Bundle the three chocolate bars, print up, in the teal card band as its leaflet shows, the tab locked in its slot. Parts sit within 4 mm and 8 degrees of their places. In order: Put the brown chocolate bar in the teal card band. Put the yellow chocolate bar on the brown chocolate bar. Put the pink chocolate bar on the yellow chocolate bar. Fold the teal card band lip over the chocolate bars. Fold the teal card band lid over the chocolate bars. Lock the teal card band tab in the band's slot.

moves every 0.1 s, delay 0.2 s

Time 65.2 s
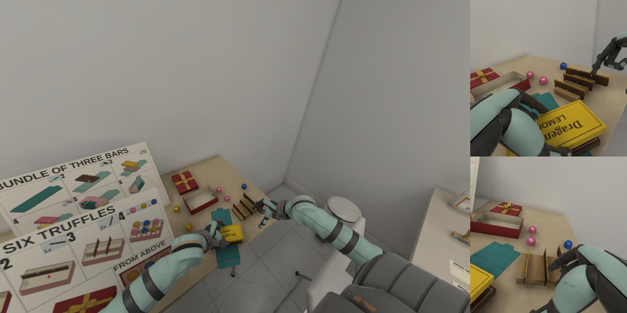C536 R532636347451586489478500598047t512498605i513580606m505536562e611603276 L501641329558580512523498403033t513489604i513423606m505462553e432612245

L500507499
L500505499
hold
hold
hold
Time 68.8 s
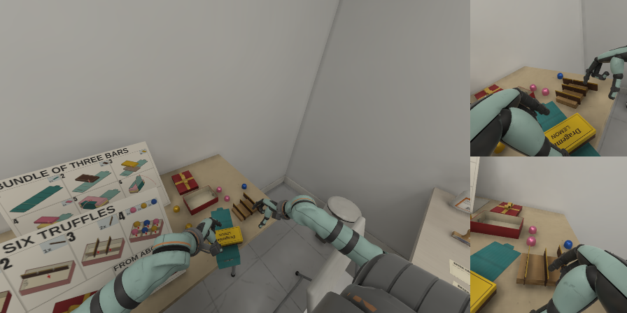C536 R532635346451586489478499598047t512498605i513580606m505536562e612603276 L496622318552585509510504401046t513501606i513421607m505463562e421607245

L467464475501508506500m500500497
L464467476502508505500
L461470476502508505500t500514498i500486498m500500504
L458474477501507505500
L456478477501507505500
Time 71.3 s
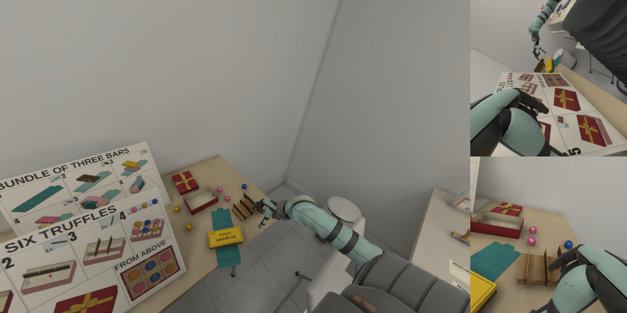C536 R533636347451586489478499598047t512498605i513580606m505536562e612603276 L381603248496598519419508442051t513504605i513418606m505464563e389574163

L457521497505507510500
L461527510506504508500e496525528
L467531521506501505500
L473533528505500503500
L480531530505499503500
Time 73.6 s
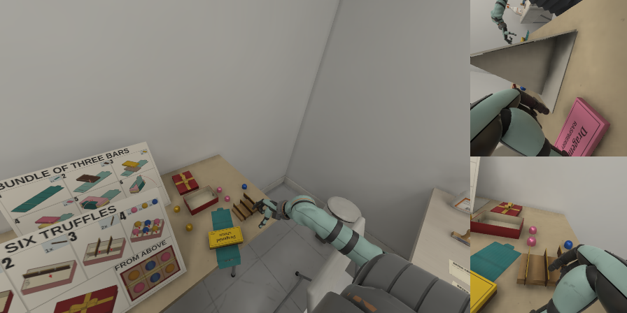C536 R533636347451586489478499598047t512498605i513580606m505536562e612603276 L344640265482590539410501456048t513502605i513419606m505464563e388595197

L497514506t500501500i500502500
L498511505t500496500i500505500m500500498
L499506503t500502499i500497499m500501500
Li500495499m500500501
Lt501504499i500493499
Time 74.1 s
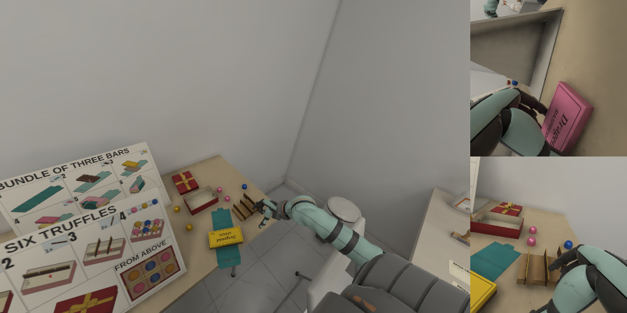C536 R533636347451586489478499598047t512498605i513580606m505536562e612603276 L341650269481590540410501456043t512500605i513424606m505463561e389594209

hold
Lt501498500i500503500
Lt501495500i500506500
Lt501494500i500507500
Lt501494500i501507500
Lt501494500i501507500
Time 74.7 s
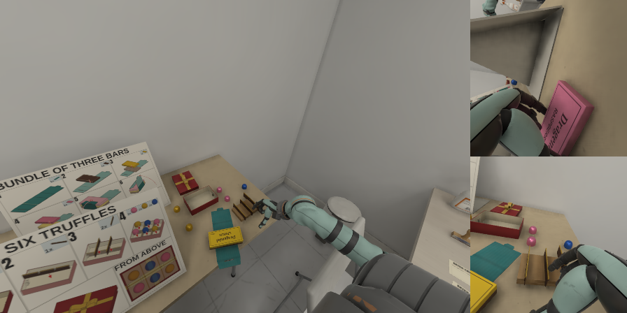C536 R533636347451586489478499598047t512498605i513580606m505536562e612603276 L341650269481590539410500456046t512501604i512421605m505463563e389594209

Lt501494501i500508501
Lt501494501i500508501
Li500502500
Lt501499500i501502500
Lt502494500i502508500m500500498
Lt502489500i502513500m500500497
Lt502487499i502515499
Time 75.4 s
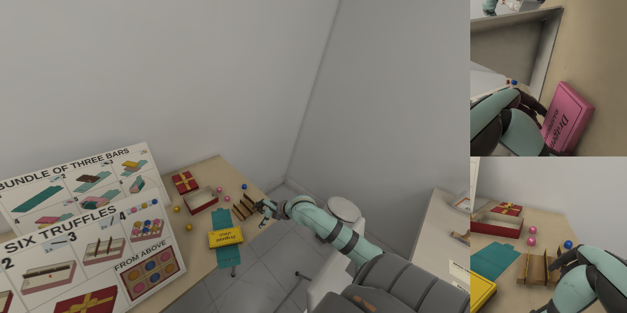C536 R533636347451586489478499598047t512498605i513580606m505536562e612603276 L341650269480590539410500456038t511495605i512427605m505463563e389594209

L500499499t501486499i501515499m500500497
L500492499i501515499
L500483499i501516499m500500497
L501472498t501486500
L501466498
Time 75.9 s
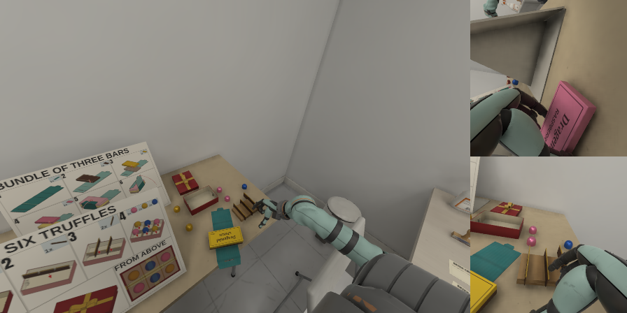C536 R533636347451586489478500598047t512498605i513580606m505536562e612603276 L342648269481590539410500456036t512494604i512429605m505463558e389594208

L501470499t501485499m500500498
R501499499 L501480499
L501490500
Lt500485499i501514498m500500498
hold
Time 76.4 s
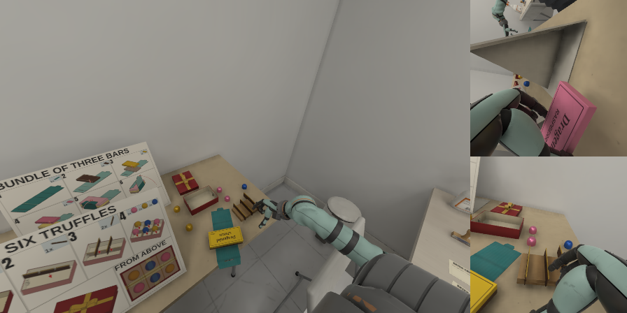C536 R533636347451586489478499598047t512498605i513580606m505536562e612603276 L341635269480590539410500456036t513495605i512430605m505463555e387592203

L501498499
hold
hold
L504491491500499500500
L508482483500497500500
L511473474501496500500
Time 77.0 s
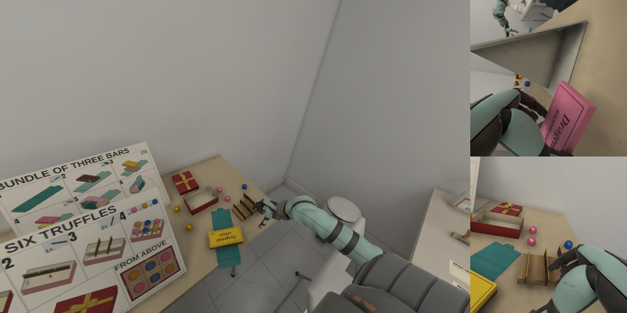C536 R533636347451586489478499598047t512498605i513580606m505536562e612603276 L342635269481590539410500456036t512495605i512430605m505463553e387592203

L514467466501495500500
L518465464500495500500
L522465466500494499500
L525466470500491499500
L526468474500488499500
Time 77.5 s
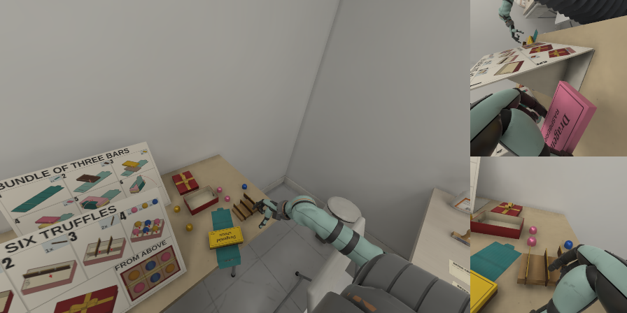C536 R533636347451586489478499598047t512498605i513580606m505536562e612603276 L348621255476590538414499448036t512495605i512430605m505463553e389591180

L529470476500485499500e518493460
L532470477501483499500
L534470479501482499500
L535471480500483499500
L533473481500484499500
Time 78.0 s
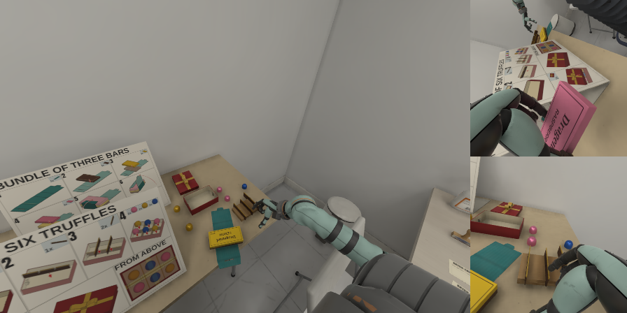C536 R533635347451586489478499598047t512498605i513580606m505536562e612603276 L362604240468589531430499428036t512495605i512430605m505463553e398585156

L528476484500486499500t499485499i502514499m500499499
L517485491500491499500
hold
hold
hold
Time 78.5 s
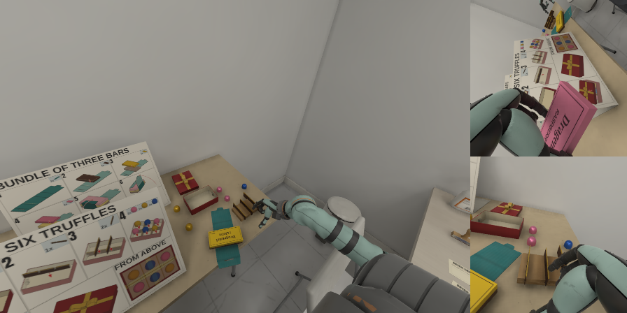C536 R533635347451586490478499598047t512498605i513580606m505536562e612603277 L377592231461589521452500412036t511495604i513430605m505462553e407580143

B500500499
L501498499 B497497492
B491493478
B485488462
B480484449
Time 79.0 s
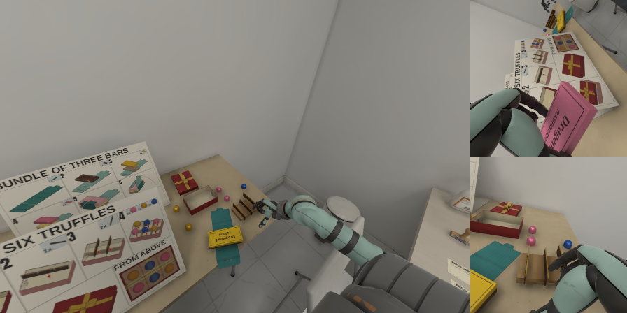C536 R533635347451587489478500598047t512498605i513580606m505536562e613603276 L377592231462590521452500412036t511495604i513429605m505462552e409580142

B475481440
Lt502485499 B472480433
B472479431
B473480433
B476482439
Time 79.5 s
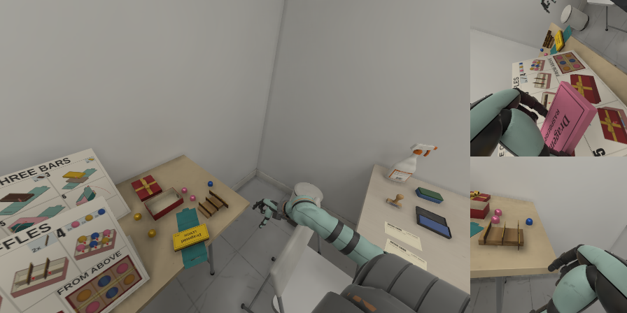C536 R533635346451586489478500598047t512498605i513580606m505536562e612603276 L377592231461590521452500412036t511495604i513429605m505462552e408580142

B480484449
B485488462
B490493477
hold
hold
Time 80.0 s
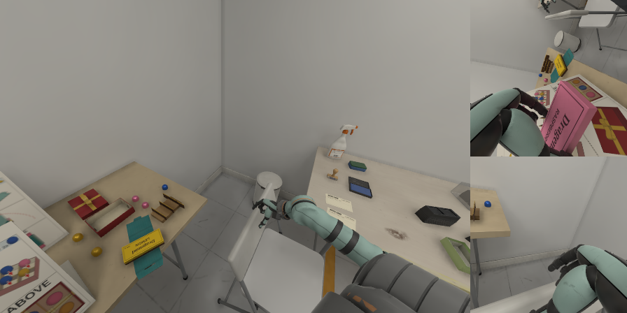C536 R532635347450586490478499598047t512498605i513580606m505536562e611603277 L377591231461590521452500412036t512495604i513429605m505462552e406580143

hold
hold
hold
hold
hold
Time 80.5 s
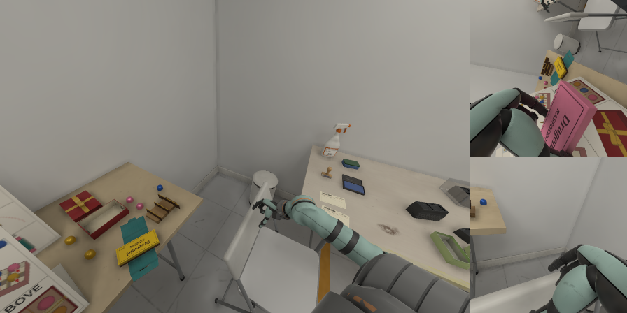C536 R533635347451586489478499598047t512498605i513580606m505536562e613603276 L377592231462590521452500412036t512495604i513429605m505462552e408580142

hold
hold
R490495500499498502500t500503500i500497500 L504497510
R479492500498496504500t500509500i500491500 L510494522499501499500
R468489500497495506500t500511500i500489500 L515492534499502497500
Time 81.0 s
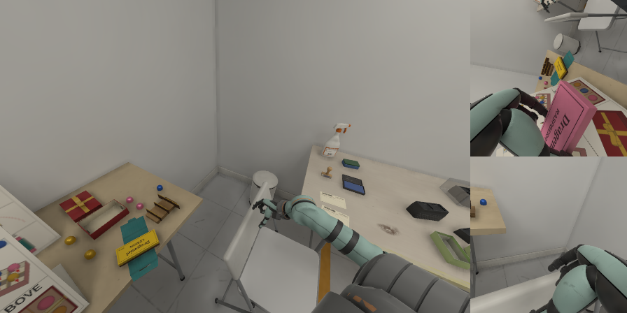C536 R533635347451586489478499598047t512498605i513580606m505536562e612603277 L377592231461590521452500412036t512495604i513429605m505462552e408580142

R460486500496493508500t500510500i500489500 L517489542499503497500
R455484500496492509500t500509500i500489500 L520486546499503496500
R453484500496491510500t500508500i500488500 L522482545500503496500
R452485499495491510500t500509500i500487500e471511527 L524477542501503495500e474461535
R452486499495491510500t500509500i500494500 L526473539502503494500e479459535
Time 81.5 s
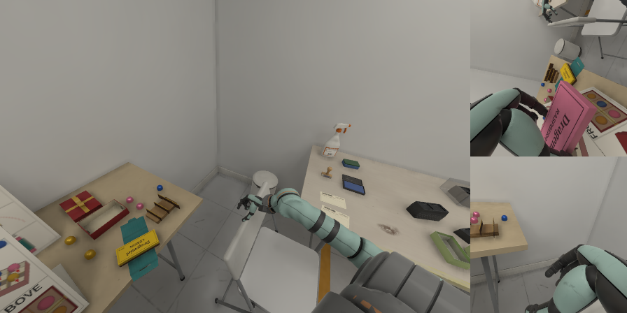C536 R514629346443579479468502595027t512511605i513565606m505536562e605606288 L385588250466592520449500414036t512494604i513429605m505462552e393567154

R451489499495491510500t500508500i500497500 L526468536503501495500e485461533
R451491498496492510500t501504499i501493498 L524466534504498496500e486478536
R450493498496492510500t500502500i500498500 L523471537505494497500t502485499e483499543
R450494499496491510500t500501500i500498500 L524477541505490499500e483510556
R453496499496492510500t500506499i500496499m500500499 L524489545503487501500
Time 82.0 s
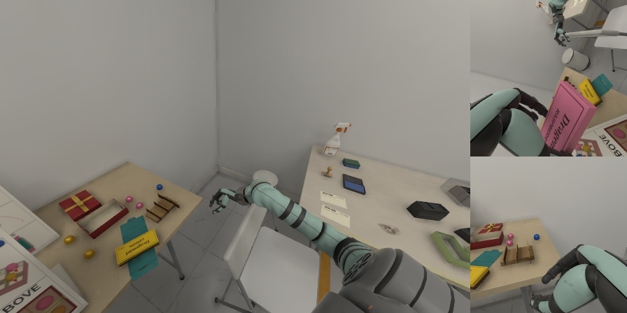C536 R487623345435566462452503588010t513523605i513553605m505536562e587611302 L398573271474594522448506415036t512494604i513429605m505462552e382546172

R459496499496493509500t500502500i500501500m500500501 L524498548502484503500
R471498499497495506500t500502500m500500501 L523508546501483504500
R482498499498497504500 L522514542500483504500
R492497499 L521520537500482504500
L520525532500482504500
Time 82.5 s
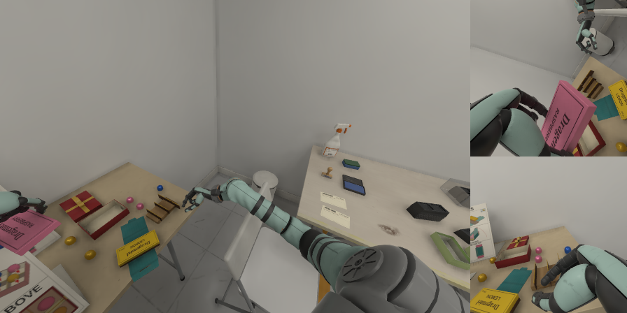C536 R463622344433552448439501579005t513526604i513552605m505536562e568614309 L409571295466593517472507404036t513495605i513429605m505462552e377552208

L518530528499482503500
L516534524499482503500
L515537520499482502500
L514539516499482502500
L513541512499482501500e524524530
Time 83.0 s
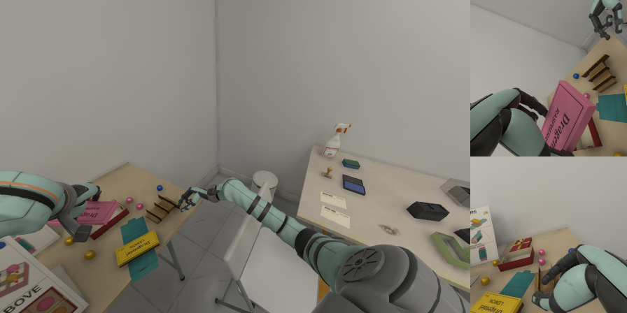C536 R461621344432550447438501579006t513526604i513553605m505536563e565614309 L418587312457590501505503400036t513495605i513429605m505462552e385556237

L512543509499482501500
L511546505499482500500
L510547502499483499500
L508546500499484499500
L507541498499485499500
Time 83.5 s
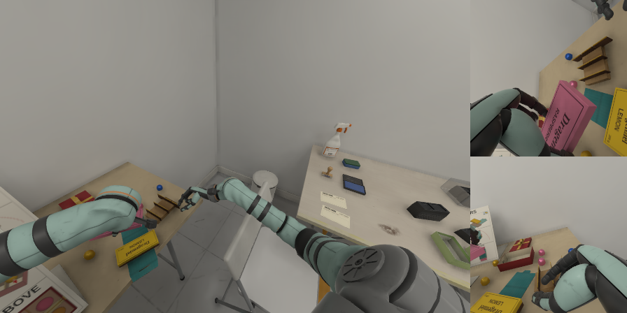C536 R461621344432550447438501579006t513526604i513553605m505536563e566614309 L424610319459590483539501408036t513495605i513429605m505462552e398568252

L505530497500488499500
L503519497500493499500t499485499
L502508498500497500500
hold
L500499498501500500500
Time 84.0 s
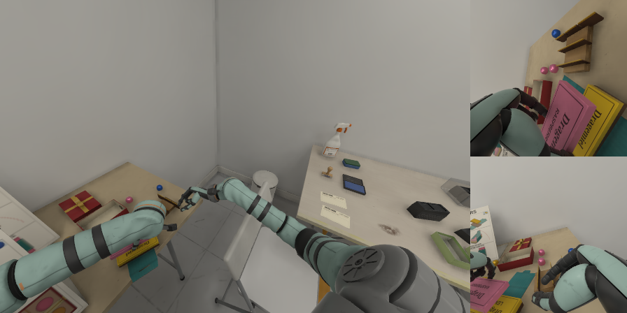C536 R461621344432550447438501579006t513526604i513553605m505536563e565614309 L427630318466590472560498420036t513495605i513429605m505462552e407578256

hold
L500498499
L500499500
L499507501
L497515503501499500500
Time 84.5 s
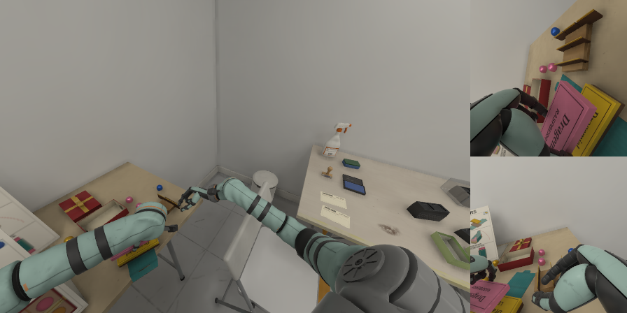C536 R461621344432550447438501579006t513526604i513553605m505536563e565614309 L428631318466590473561499421036t512494604i513429605m505462552e407579256

L496516504
L496515503501499501500
L498512501
L500509499501500500500
L500506499
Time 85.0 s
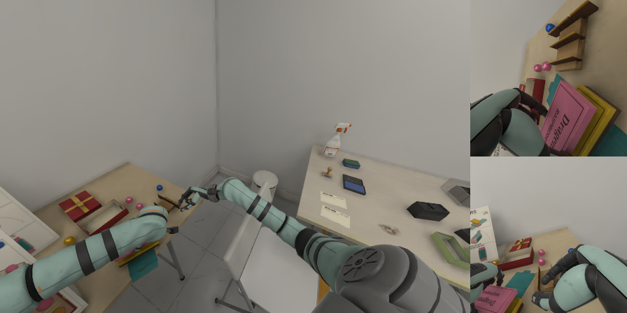C536 R461621344432550447438501579006t513526604i513553605m505536563e565614309 L426638320466590473562500422036t512494604i513429605m505462552e410582256

L500505499
hold
Lt502485499
hold
hold
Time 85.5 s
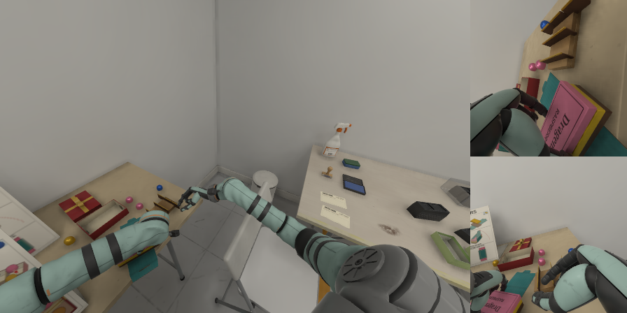C536 R461621344432550447438501579006t513526604i513553605m505536563e565614309 L426643321466590473562500422036t512494604i513429605m505462552e411584256

hold
hold
L500498498
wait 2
Lt500489500i500511500
Lt500496500i500504500
Lt500501500i500499500
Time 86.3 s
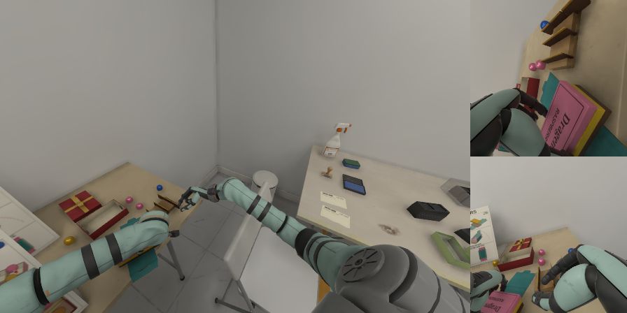C536 R461621344432550447438501579006t513526604i513553605m505536563e565614309 L426643320466590473562500422036t513495605i513429605m505462552e411584256

Lt500501500
Lt500502500i500499500
Lt500502500i500498500
Lt500505500i500493500m500500501
Lt500506500i500492500m500501505
Lt500504500
Lm500500505
Lm500500505
